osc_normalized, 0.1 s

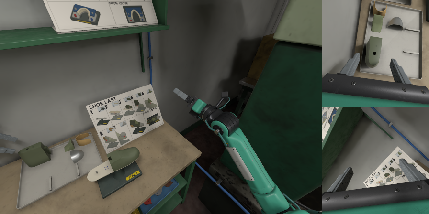R 609 -241 380, 91 40 7, 34 -67 -66, 110. L 705 560 168, 19 -54 -82, -94 -34 0, 71. Base. Head -14 37. Camera 140 -20 707, 77 -20 -61, -25 -97 0

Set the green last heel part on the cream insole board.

[0.000, 0.000, 0.000, 0.000, 0.000, 0.000, -1.00, 0.002, 0.001, -0.003, 0.000, 0.000, 0.000, -0.29, 0.000, 0.000, 0.000, 0.000, 0.000]
